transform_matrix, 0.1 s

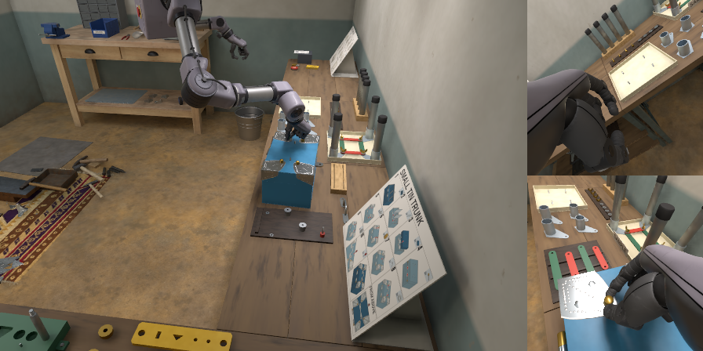R 370 -401 963, -22 36 -91, 95 27 -12, 1, tips 15 36 124, 21 58 126, 5 45 63, -12 43 55, -28 40 51. L 462 438 1043, 4 -2 -100, -87 50 -5, 11, tips 16 -28 108, 22 -65 110, 5 -43 74, -11 -40 66, -27 -38 59. Base. Camera -221 -1549 1623, 32 77 -55, 92 -38 0
right matrix: -0.204 0.955 -0.216 0.370 0.892 0.272 0.361 -0.401 0.404 -0.119 -0.907 0.963; gripper: 0.001; thumb: 0.015 0.036 0.124; index: 0.021 0.058 0.126; middle: 0.005 0.045 0.063; ring: -0.012 0.043 0.055; little: -0.028 0.040 0.051
left matrix: -0.497 -0.867 0.044 0.462 -0.868 0.497 -0.023 0.438 -0.002 -0.050 -0.999 1.043; gripper: 0.011; thumb: 0.016 -0.028 0.108; index: 0.022 -0.065 0.110; middle: 0.005 -0.043 0.074; ring: -0.011 -0.040 0.066; little: -0.027 -0.038 0.059
base: 0.000 0.000 0.000

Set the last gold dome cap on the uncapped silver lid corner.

right matrix: -0.203 0.955 -0.216 0.370 0.892 0.272 0.361 -0.401 0.404 -0.119 -0.907 0.961; gripper: 0.000; thumb: 0.017 0.044 0.122; index: 0.020 0.050 0.123; ring: -0.012 0.043 0.056; little: -0.027 0.040 0.051
left index: 0.022 -0.066 0.110; middle: 0.005 -0.044 0.074
